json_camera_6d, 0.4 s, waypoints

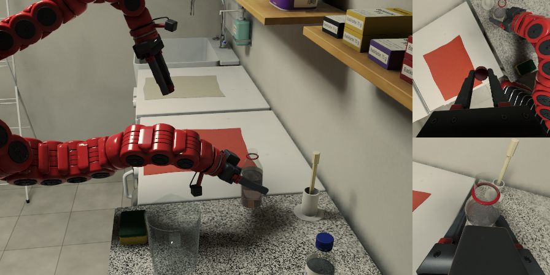R 132 120 1085, 77 39 51, 35 41 -84, 55. L -105 -134 1124, 34 86 38, -26 48 -84, 30. Camera 688, 0 -89 -46
{"right": {"position": [0.132, 0.120, 1.085], "rotation": [0.540, -0.823, -0.176, 0.348, 0.408, -0.844], "gripper": 0.055}, "left": {"position": [-0.105, -0.134, 1.124], "rotation": [0.904, -0.188, -0.384, -0.257, 0.477, -0.840], "gripper": 0.030}}

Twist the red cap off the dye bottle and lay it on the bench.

{"right": {"position": [0.150, 0.154, 1.075], "rotation": [0.581, -0.782, -0.226, 0.249, 0.435, -0.866], "gripper": 0.045}, "left": {"position": [-0.106, -0.134, 1.123], "rotation": [0.908, -0.187, -0.375, -0.247, 0.484, -0.839], "gripper": 0.000}}
